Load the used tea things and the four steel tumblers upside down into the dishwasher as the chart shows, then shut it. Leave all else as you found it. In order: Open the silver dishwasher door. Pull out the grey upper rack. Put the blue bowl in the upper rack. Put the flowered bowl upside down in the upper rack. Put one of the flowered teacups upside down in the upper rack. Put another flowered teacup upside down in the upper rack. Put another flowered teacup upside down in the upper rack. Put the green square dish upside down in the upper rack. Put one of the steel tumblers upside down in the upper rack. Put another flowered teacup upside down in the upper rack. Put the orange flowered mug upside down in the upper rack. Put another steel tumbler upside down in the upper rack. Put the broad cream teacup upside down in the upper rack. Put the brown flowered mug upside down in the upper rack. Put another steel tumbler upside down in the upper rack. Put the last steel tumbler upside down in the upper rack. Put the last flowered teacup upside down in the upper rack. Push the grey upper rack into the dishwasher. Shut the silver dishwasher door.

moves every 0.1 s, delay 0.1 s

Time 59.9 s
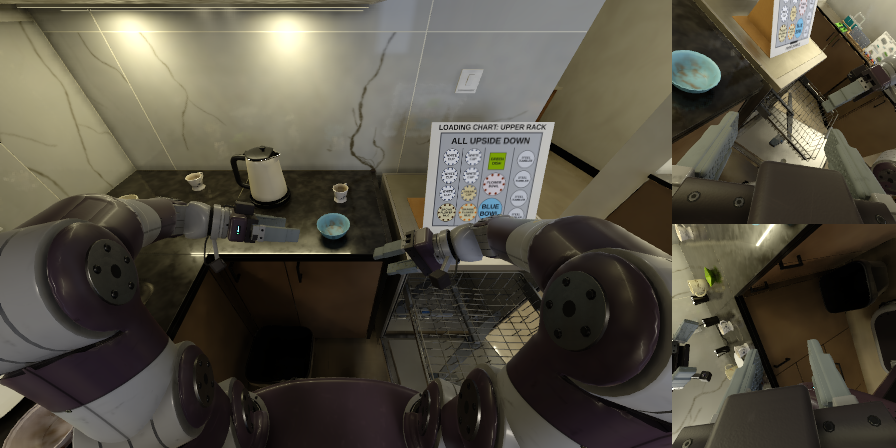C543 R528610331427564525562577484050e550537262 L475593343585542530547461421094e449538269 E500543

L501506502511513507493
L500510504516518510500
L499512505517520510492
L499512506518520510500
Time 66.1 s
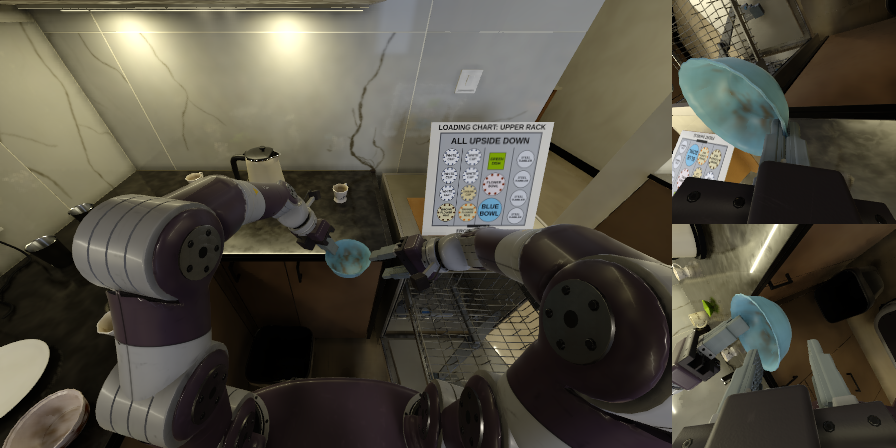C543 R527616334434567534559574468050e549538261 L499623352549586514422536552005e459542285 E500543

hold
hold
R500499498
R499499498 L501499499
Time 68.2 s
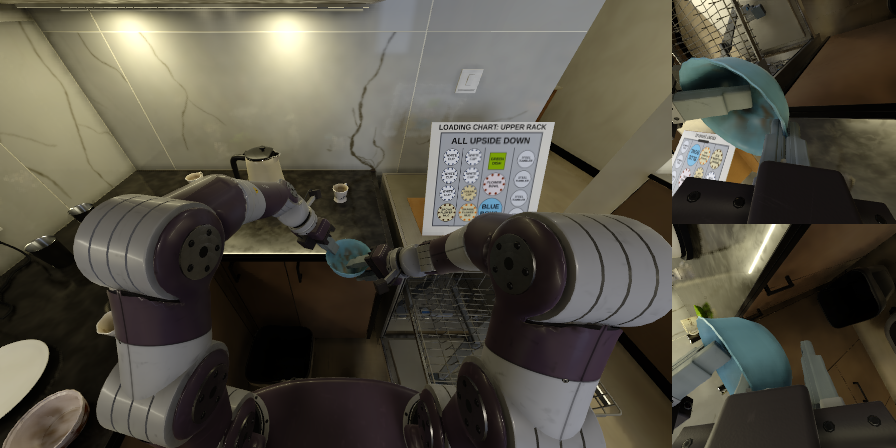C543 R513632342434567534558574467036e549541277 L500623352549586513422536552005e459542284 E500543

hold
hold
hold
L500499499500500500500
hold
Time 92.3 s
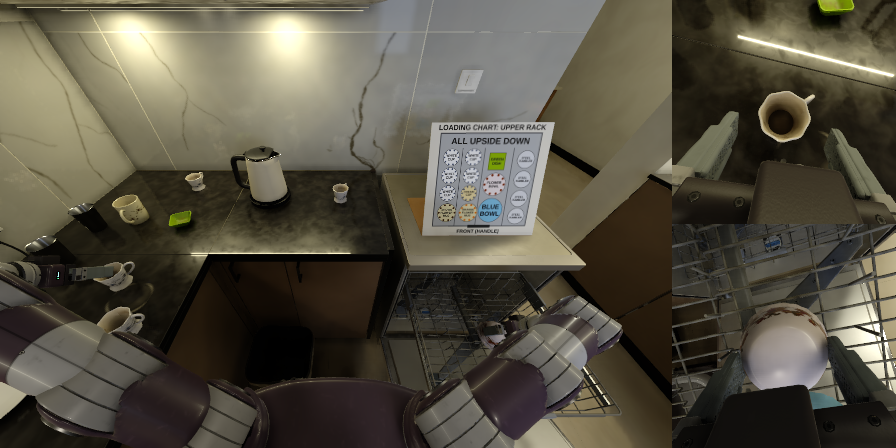C543 R652719333489596527599512497089e619612295 L332631340497577564600500505094e395567279 E500543

hold
hold
hold
hold
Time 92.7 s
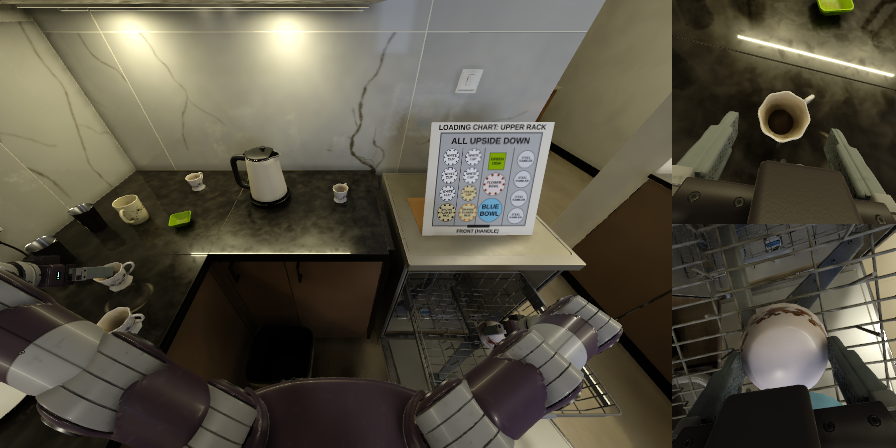C543 R652719333489596527599513497089e618612295 L332631340497577564600500505094e395567279 E500543

hold
R500499499500500500510
hold
hold
hold
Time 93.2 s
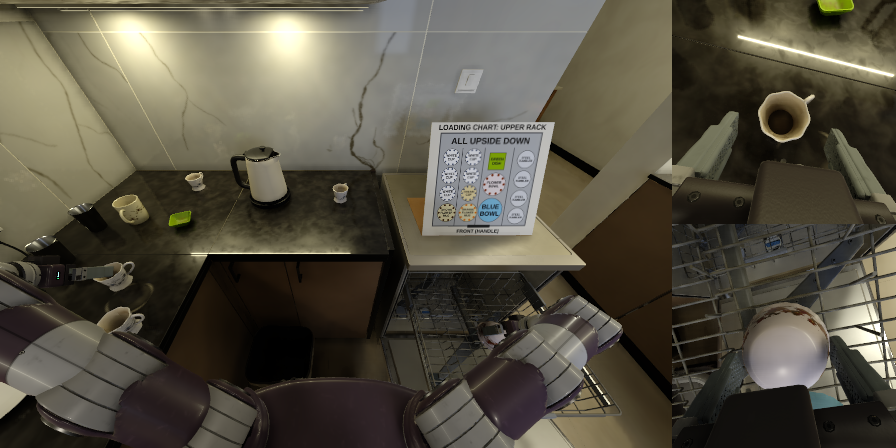C543 R652719333489596527599513497094e618612295 L332631340497577564600500505094e395567279 E500543

R500497499 L500504504
R501490497 L500514513
R502482495 L500522520
R502475493 L500523521
R502471493 L499520517
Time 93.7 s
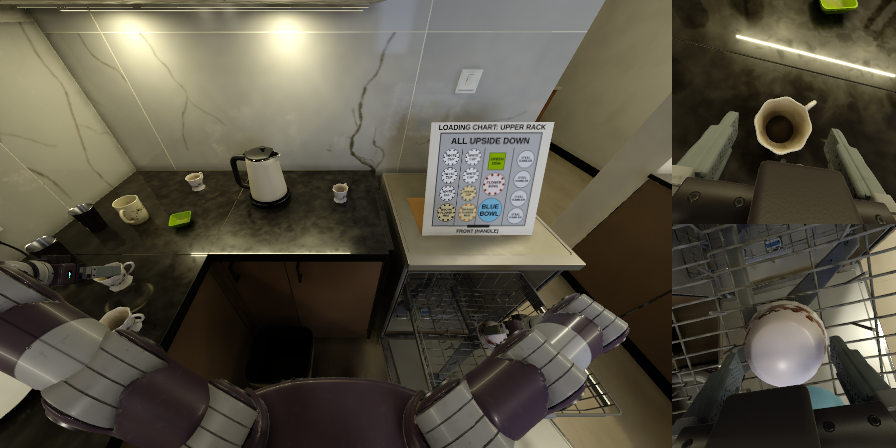C543 R652715332489596527599512497094e618608294 L332636345498577564600499504094e393570282 E500543

R502469493 L499516513
R502475494 L499510508500499501460
R501487497 L500505503500499501460
L501500501500500500460
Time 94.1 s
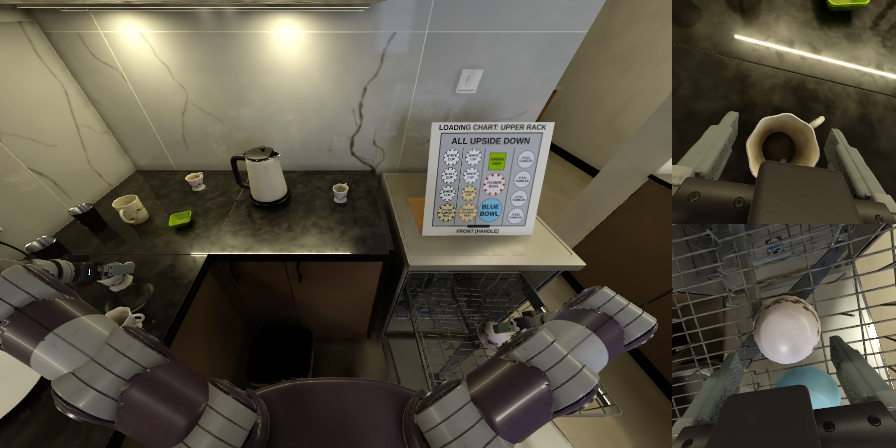C543 R653703329489596527599512496094e618598292 L332644351497577564600500505089e392575286 E500543

L501499500500500500490
R500499499 L500499499500500500490
L500499499501500500490
hold
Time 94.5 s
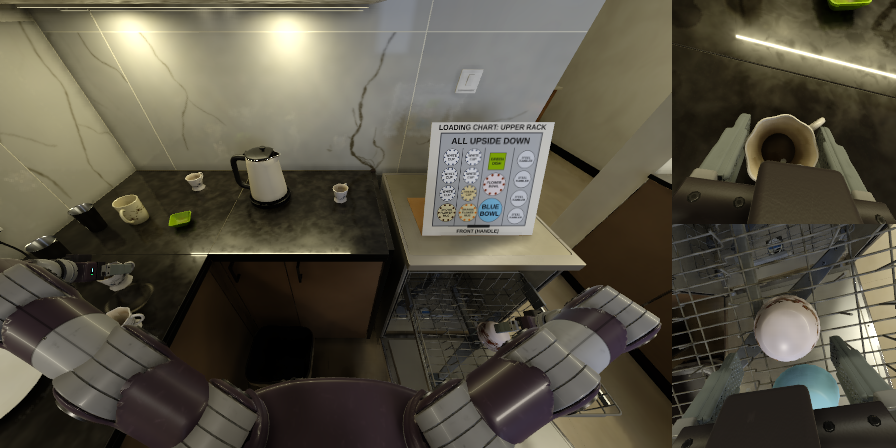C543 R653703329489596527599513496094e617598292 L332644351496577564600500505070e392575286 E500543

hold
hold
hold
R489484501502500502500 L502482500500500499500
R477468502504499505500 L508466504500500498500
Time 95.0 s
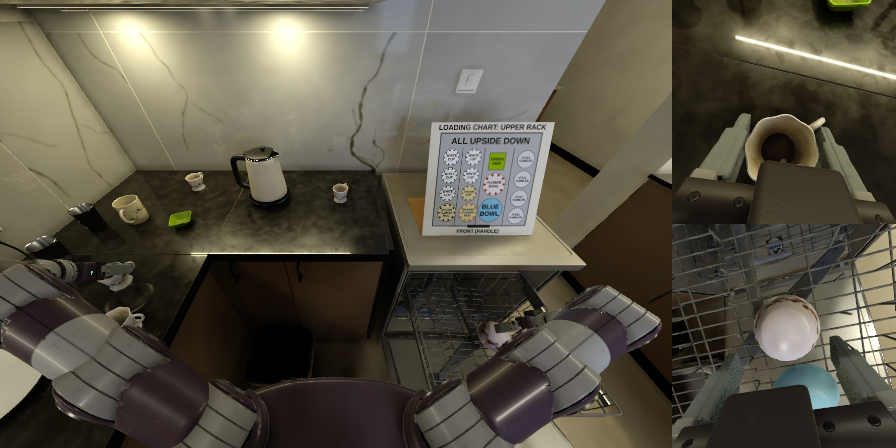C543 R653703329489596527599513497094e618598292 L332644351497577564600500505070e392575286 E500543

R463464503506499508500 L526467513502501494500
R452468504508499510500 L546479524504501489500
R446470505509499511500 L558489529505501486500
R445470505509499512497 L562494528505502484500
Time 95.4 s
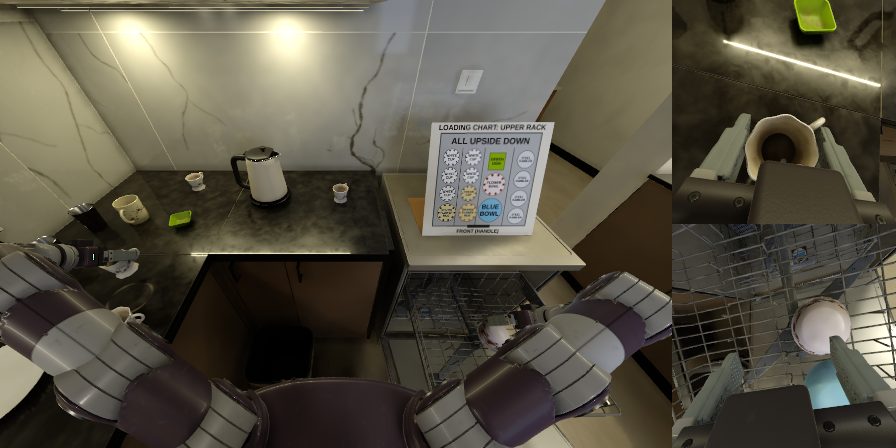C543 R639690331480592535598522499094e612584290 L343633357503575566600491505070e398568287 E500543

R444470505509499513500 L564496525504502484500
R445470505508498513495 L564496522503502484500
R444470506508498514500 L567496520503502483500
R443471507508498514500 L568496518503502482500
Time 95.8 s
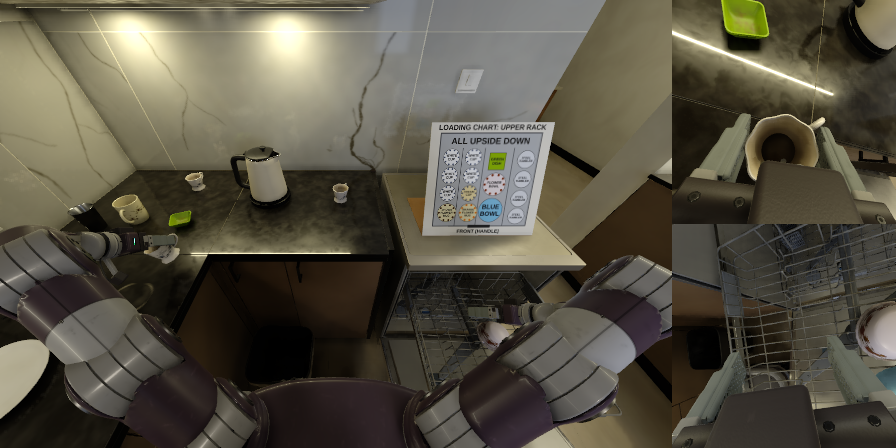C543 R616678333465583545593537503089e605572289 L369632368520568570595470502070e407562291 E500543

R443472507508498514500 L567495515502502482500
R444472508508498515497 L567495512502502482500
R443472509508499515500 L569495508501502481500
R444472509508499515500 L569495505500502481500
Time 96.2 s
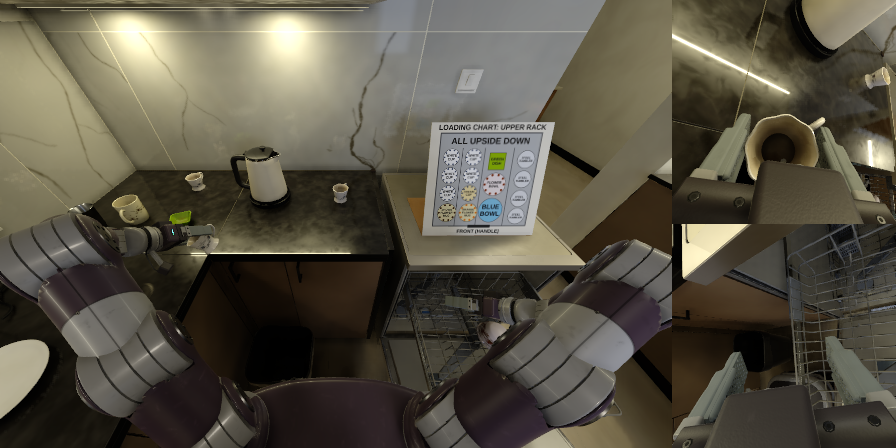C543 R593666336450569552584553510086e597565289 L397630375538559572585447499070e416558294 E500543

R444472509508498516500 L568495502499502480500
R444472509508498517500 L569495499499502480500
R444471508507498518500 L569495495498503479500
R445470506507498519500 L568494492497503479500
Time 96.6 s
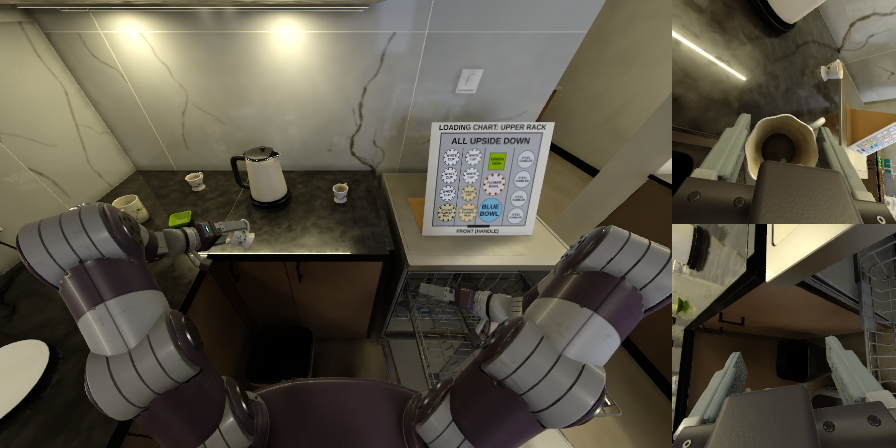C543 R569655340436551557571569518086e589561292 L426629377554547570567426498070e424555296 E500543

R445469504507498520500 L567494488496502478500
R446468502507499521500 L567495485495502478500
R447465498506499522500 L566494480493502477500
R449463493505498523500 L564494476492503476500
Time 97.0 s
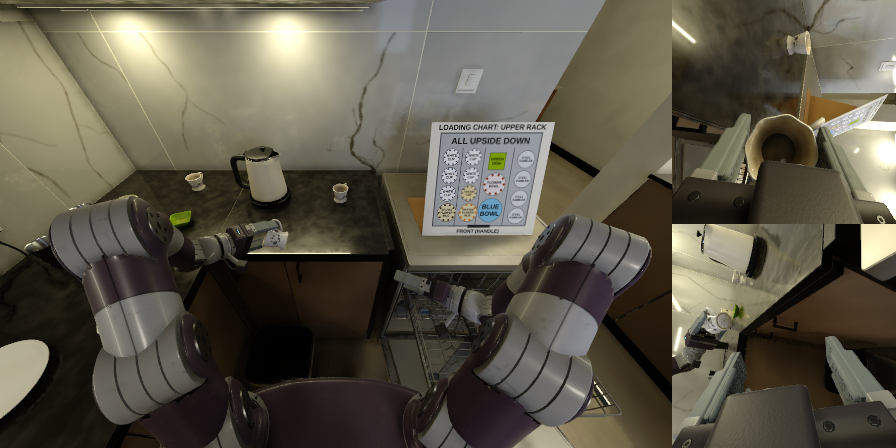C543 R549645342425530559553581525086e582560297 L451627374566534567545411501070e433553298 E500543

R452461488505498524500 L561494472490503476500
R455462486504498524500 L560494469489503476500
R458472497503498517500 L554495466488503476500
R462484510502499509500 L545495467488503479500
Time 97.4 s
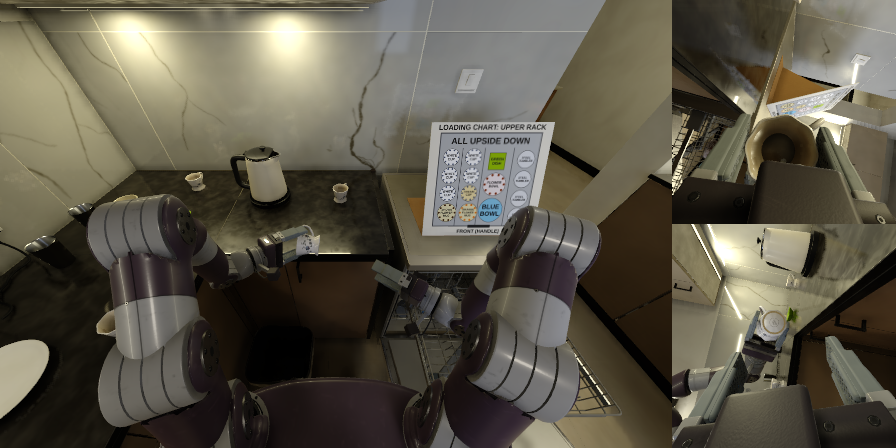C543 R525628339419498558520593531086e572561302 L480625362577516561509401515070e442553299 E500543

R475492510 L526497478492502487500
L509498491497501495500
hold
hold
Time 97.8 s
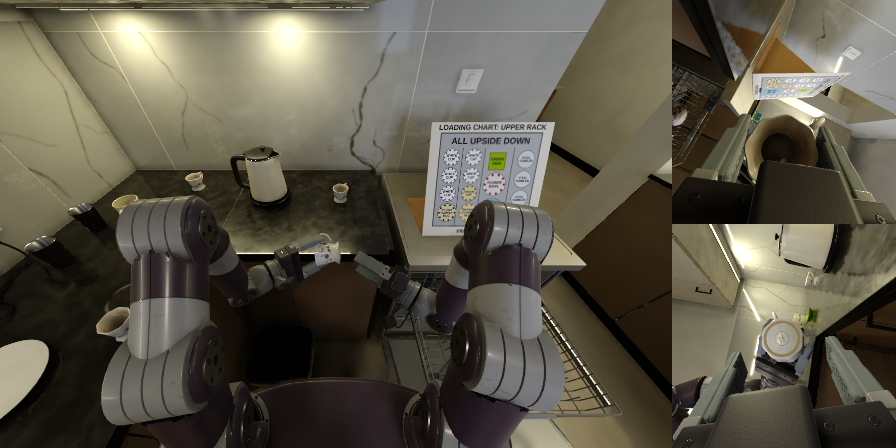C543 R515623342419491558512594533086e562561306 L493624353581507558490404526070e448554300 E500543

hold
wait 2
R499500499
hold
hold
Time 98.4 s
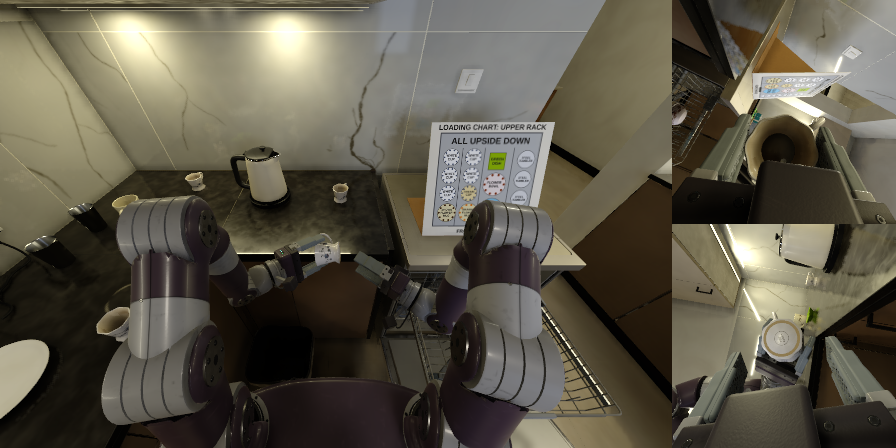C543 R515624342419490558512594533086e562561307 L493624354581507558490404526070e447554301 E500543

hold
R487496505
R474493512499500500500
R470493516
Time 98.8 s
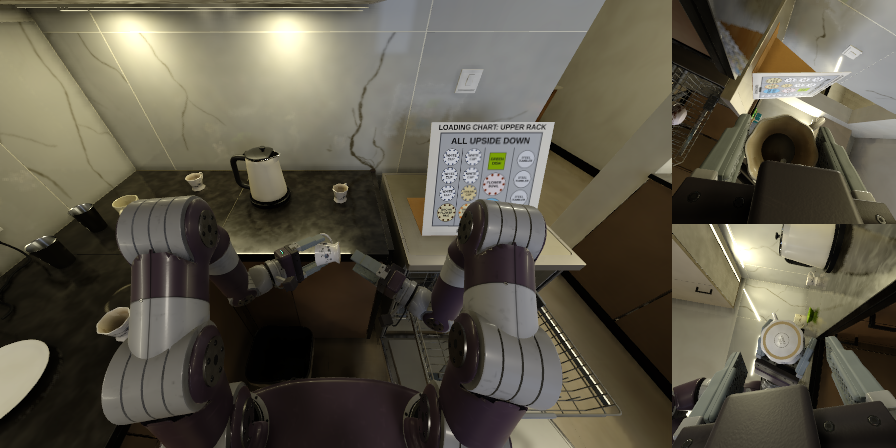C543 R511623344419490557512594533086e560561307 L492624354581507558490404526070e447554301 E500543

R474495516
R480497513500500500500
R485498509
R492498504
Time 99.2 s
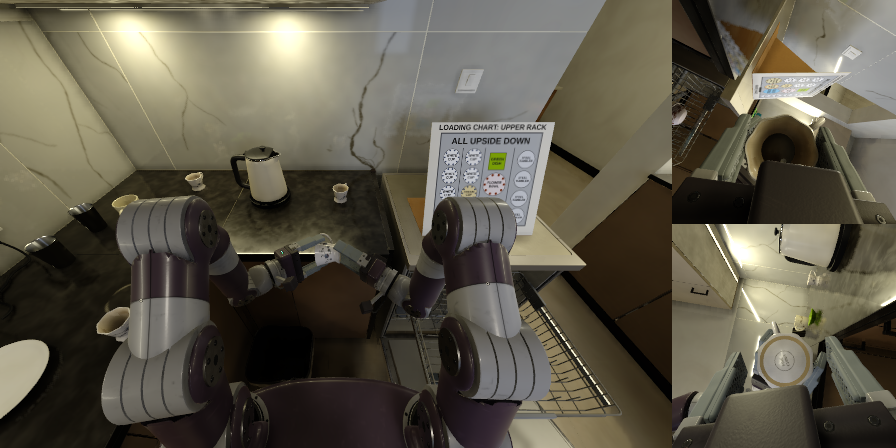C543 R501621350418490557512594532086e550559307 L493624354581507558490404526070e448554300 E500543

R497499501
hold
R500499499500500500460
R501499499500500500460
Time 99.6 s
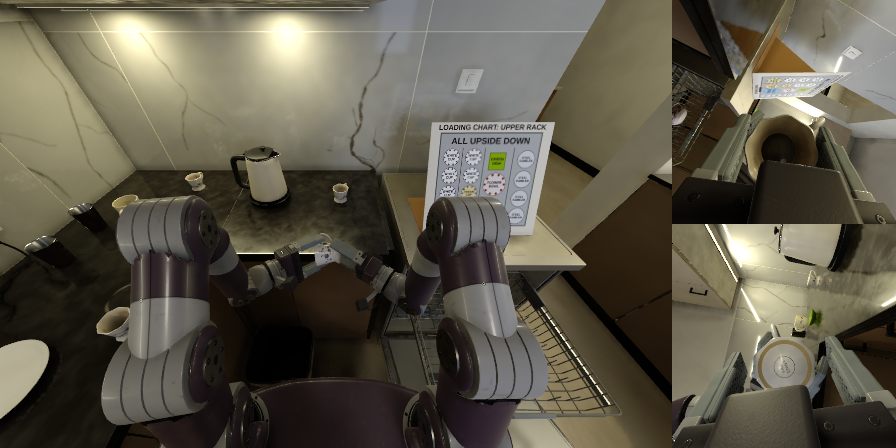C543 R499621351419491557512594532085e548559308 L493624354581507558490404526070e447554300 E500543

R501499499500500500460
R500499499500500500490
R500499499500500500490
R500499499500500500490
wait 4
L500499498500500500524
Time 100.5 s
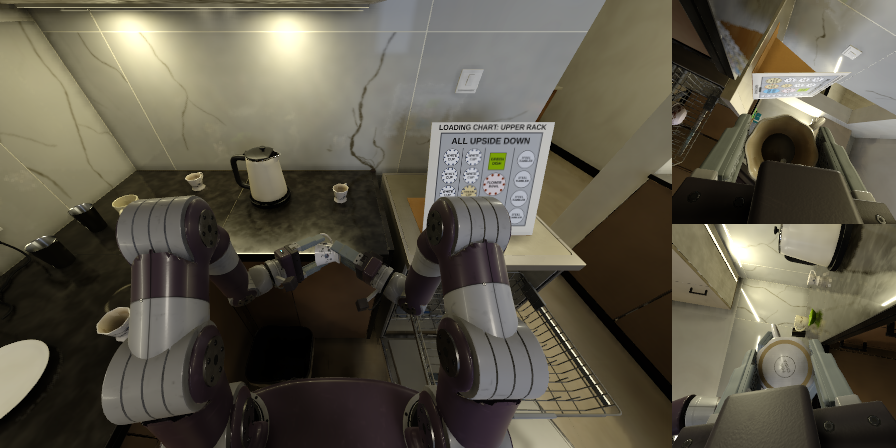C543 R499621351418491557512594532053e548559307 L493624354581507558490404526070e448554300 E500543

hold
hold
hold
R511504497501500498500 L490498493501500500500
